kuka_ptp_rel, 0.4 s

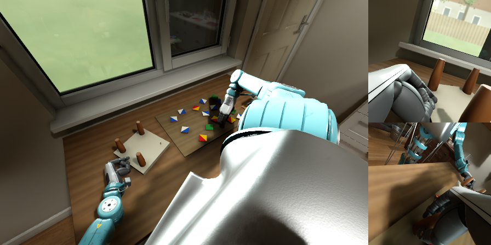R joints -13 66 19 50 102 -99 -130, 211 -623 835, 0 1 -100, 14 99 1, 20, tips 16 28 124, 22 62 125, 4 64 125. L joints 38 -5 -75 56 -61 -21 163, 484 -205 811, 17 -87 -46, -98 -11 -16, 0, tips 21 -44 80, 17 -50 125, 6 -43 74. Torso joints 327. Base. Head -57 47. Camera 102 -67 1383, 37 -58 -73, -84 -54 0

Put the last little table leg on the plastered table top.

R: PTP_REL {A1 -3.50, A2 3.07, A3 0.05, A4 19.72, A5 3.28, A6 0.57, A7 9.67}
R: GRIP(5.2)
R: SET_thumb({thumb_x -0.6, thumb_y -4.5, thumb_z 3.0})
R: SET_index({index_x -0.2, index_y 2.3, index_z 2.2})
R: SET_middle({middle_x -0.3, middle_y 0.1, middle_z 0.8})
L: PTP_REL {A1 -0.11, A2 -0.24, A3 0.18, A4 -0.61, A5 -0.98, A6 0.25, A7 0.84}
SET_torso({t1 1.2})
